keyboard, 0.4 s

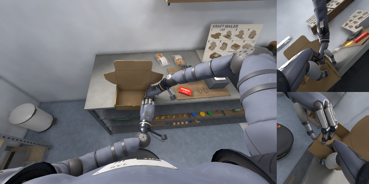R 90 658 375, 0 100 0, -100 0 -9, 7, tips 15 40 123, 20 63 125, 4 62 122, -13 61 121, -27 64 109. L 73 605 311, 7 66 74, -21 74 -64, 29, tips 15 -24 125, 19 -69 125, 4 -69 125, -12 -70 122, -28 -72 109. Base. Head -4 56. Camera 1501, 0 83 56, 100 0 0

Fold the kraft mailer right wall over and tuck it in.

R> x5 thumb 0 0 -1 index 0 -1 -1 middle 0 -1 0 L> r7 s1 x16
